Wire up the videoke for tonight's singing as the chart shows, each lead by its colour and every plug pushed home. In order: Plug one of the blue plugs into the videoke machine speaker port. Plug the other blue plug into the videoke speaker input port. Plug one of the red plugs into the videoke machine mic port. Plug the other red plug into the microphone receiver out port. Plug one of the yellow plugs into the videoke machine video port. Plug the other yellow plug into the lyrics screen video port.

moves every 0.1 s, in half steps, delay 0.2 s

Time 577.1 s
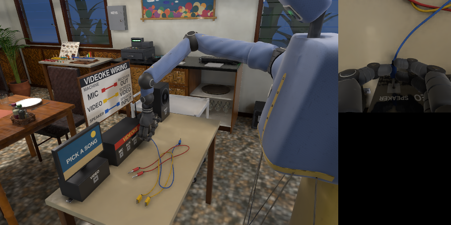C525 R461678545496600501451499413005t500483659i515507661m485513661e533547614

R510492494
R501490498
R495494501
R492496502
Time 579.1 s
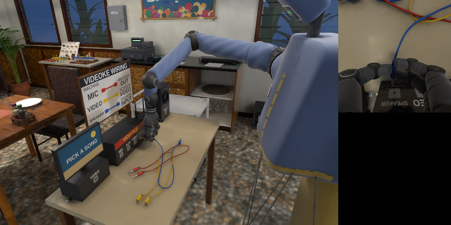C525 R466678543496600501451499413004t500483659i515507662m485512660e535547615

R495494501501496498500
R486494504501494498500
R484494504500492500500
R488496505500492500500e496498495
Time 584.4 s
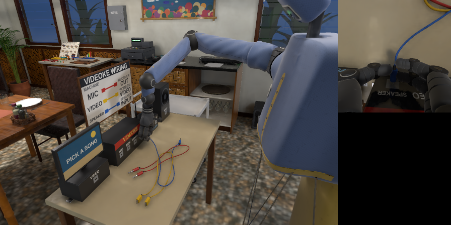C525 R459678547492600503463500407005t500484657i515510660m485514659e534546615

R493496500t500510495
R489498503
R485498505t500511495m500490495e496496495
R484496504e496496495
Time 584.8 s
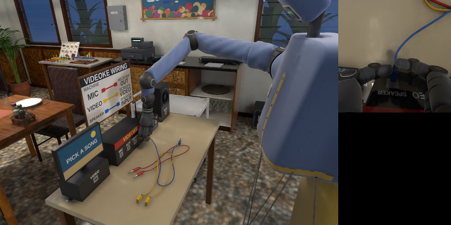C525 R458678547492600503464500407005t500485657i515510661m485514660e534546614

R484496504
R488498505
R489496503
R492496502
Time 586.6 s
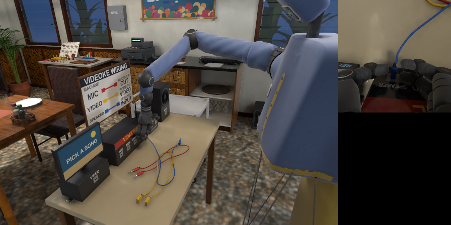C525 R457674548491600503463500407026t500475659i515523660m485523660e534543614

R555474493498536515500t500501500e540496535
R567492497497548529500e559510553
R572506503496550542500e573530566
R572510503494548550500e571542560
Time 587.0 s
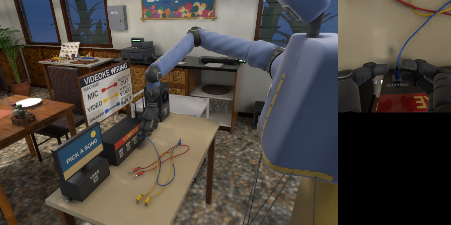C525 R467669547482598505442493419025t500475659i515523660m485523660e543542622

R578510502488550544500e566542553
R582510502484552532500
R581504504479554508500
R580504503477554484500
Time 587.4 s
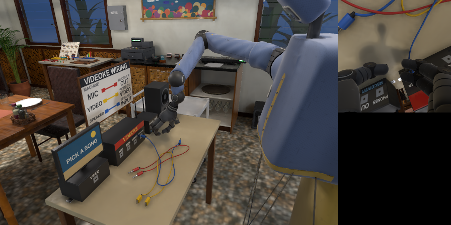C525 R483671548455589510422467447025t500476659i515523660m485523660e556549632

R570498504477550464500e504478500
R561496503480548451500
R555498502484550451500
R552504503489550456500
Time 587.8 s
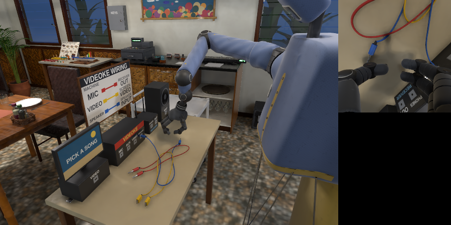C525 R500672549482598507402483490025t500476659i515523660m485524660e557547633

R541518501494542471500
R528532500496530486500e497520501
R514524499500516496500
hold
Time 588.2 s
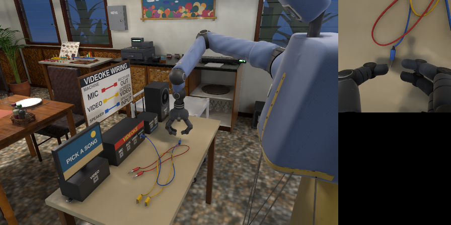C525 R509677550501600505402500518025t500476659i515523660m485524660e556549632

R500496496500500500500
hold
R500500496
R499508486
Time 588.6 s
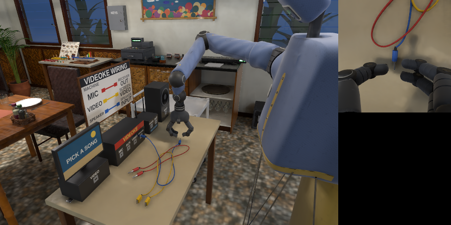C525 R509678550501600505402500519025t500476659i515523660m485524660e555549632

R495516476
R495522474503502499500
R496526475
R498530480
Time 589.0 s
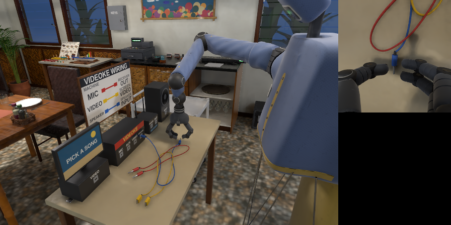C525 R508681546501600506402500519025t500476659i515523660m485524660e550551629

R498530487
R501526494
R501520498502500501500e495512497
R501510498
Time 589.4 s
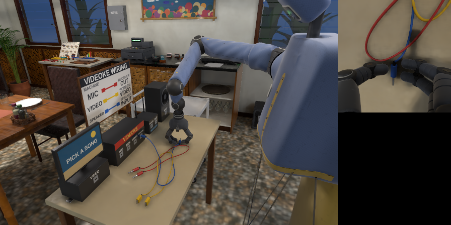C525 R507688544502600506402500519025t500476659i515523660m485524660e546556626

hold
hold
Rt500503500i500497501m500496500
Rt500504500m500495500
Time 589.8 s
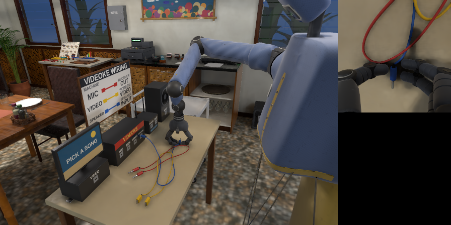C525 R507689544501600507402500520024t500476658i515522659m485523660e546556626

Ri500496501
Rt500503500i500497501m500495500
Rt500503500i500497501m500495500
Ri500497501m500495500
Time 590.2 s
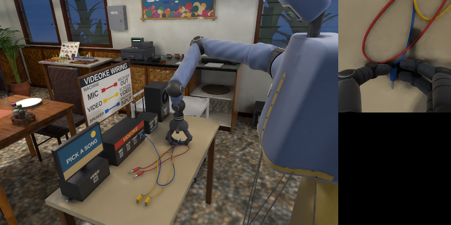C525 R507689543501600507402500520016t500480658i515519659m485518660e546556626

Rt500498500i500497501m500495500
Ri500496501m500501500
hold
Ri500496501
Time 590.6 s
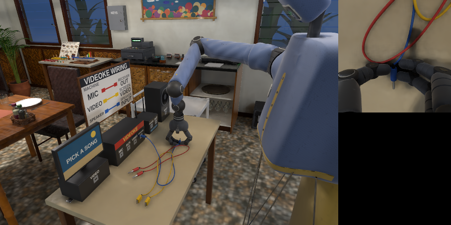C525 R507689544501600507402500520014t500479658i515516659m485514660e546556626

Ri500496501
hold
Ri500496501
Ri500496501
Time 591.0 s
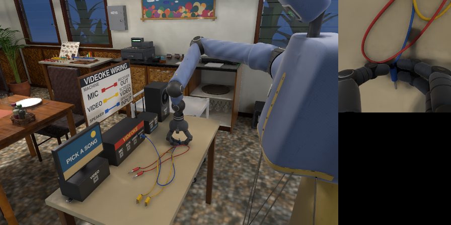C525 R507689544501600507402500520014t500478658i515512659m485517660e546556626

Ri500496501
Ri500496501
Ri500496501
Ri500496501
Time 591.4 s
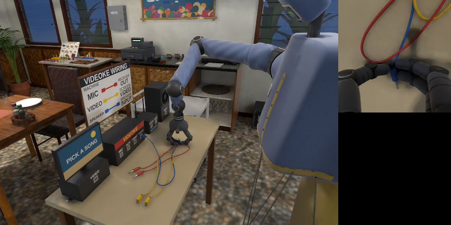C525 R507689544501600507402500520013t500478658i515509659m485517660e546556626

Ri500496501
Ri500496501
Ri500496501
Rt500505499i500499500m500497499
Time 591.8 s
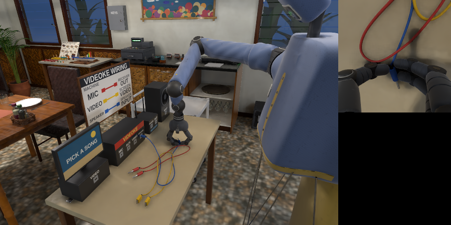C525 R507689544501600507402500520011t500478658i515506660m485517660e546556626

Rt500511496i500495497m500492497
Rt500517492i500491494m500487494
Rt500517491i500489493m500486493
R503494499t500515492
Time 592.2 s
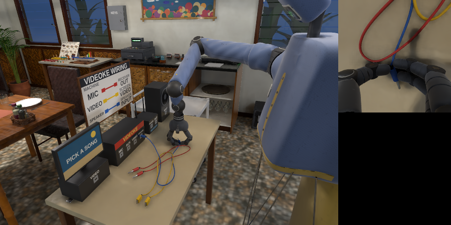C525 R507689543501600507402500520006t500482658i515504658m485517660e546556626

R503484499
R504474498t500513493i500491495m500487494
R502466497t500509496i500494497m500490496
R501460498t500506498i500496499m500493498
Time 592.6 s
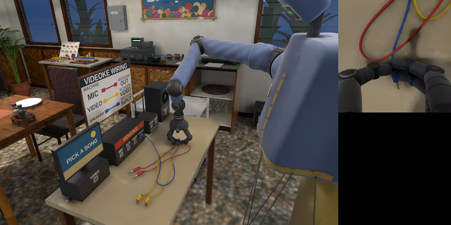C525 R507687544501600507402500520004t500484657i515503658m485516660e546555626

R501460498m500492497
R501474498t500507497i500495498
Ri500494497
hold
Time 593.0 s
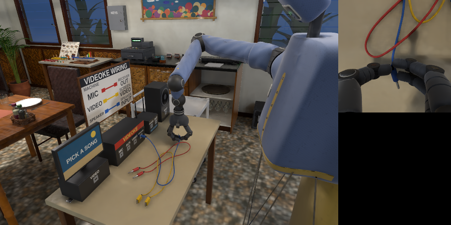C525 R507680544501600507402500519005t500483658i515504660m485516661e548551627

hold
R502496497
R502496501e505498503
R503500511500504500500e515498511
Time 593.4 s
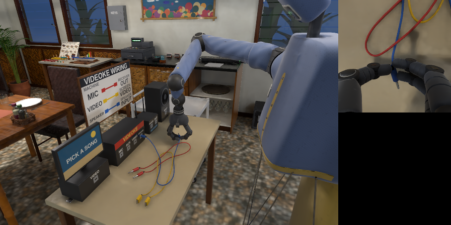C525 R507680544501600507402500519004t500483658i515504660m485516661e547551627

R507506520500508500500
R507512520500510500500
R504518516500510500500
R502524508500508500500
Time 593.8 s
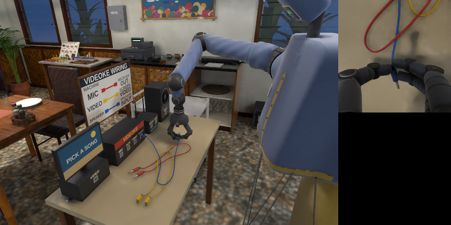C525 R508682548502600507403500525004t500483658i515504660m485516661e550551629

R501524503500508500500
R503520499
R503514499
hold
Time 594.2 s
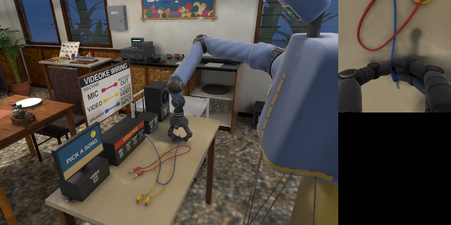C525 R508687549503600506404501529004t500483658i515504660m485516661e551555629

R501498498
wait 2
Ri500495497
Rt500503498i500503499m500497498
Rt500496500i500513500m500503499
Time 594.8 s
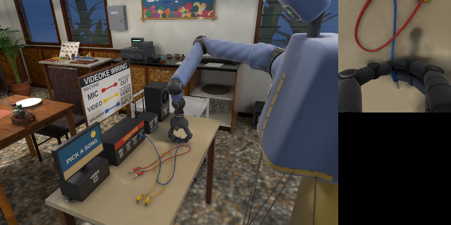C525 R508688549502600506404500529004t500483658i515504660m485516661e551556630

Rt500493501i500518500m500507499
Rt500492502i500516500m500507500
Rt500495500i500509500m500505500
Rt500499499
